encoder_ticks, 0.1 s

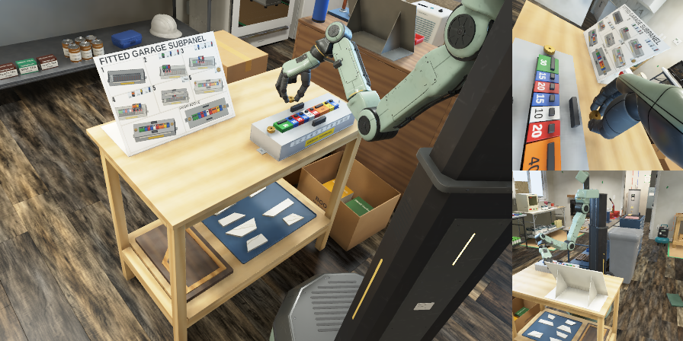R joints -15 23 98 37 -106 -59, 553 253 88, 1 0 -100, 2 100 0, 18, tips 20 37 148, 31 73 150, 8 74 150, -13 50 71. Torso joints 618. Base. Camera -681 572 797, 75 -14 -64, -9 -99 10
1879,2311,3165,2467,846,1374,18,20,37,148,31,73,150,8,74,150,-13,50,71,618,0,0,2048

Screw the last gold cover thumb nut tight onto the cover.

1946,2289,3247,2465,816,1437,3,21,51,144,30,67,148,7,67,147,-13,51,68,618,0,0,2048
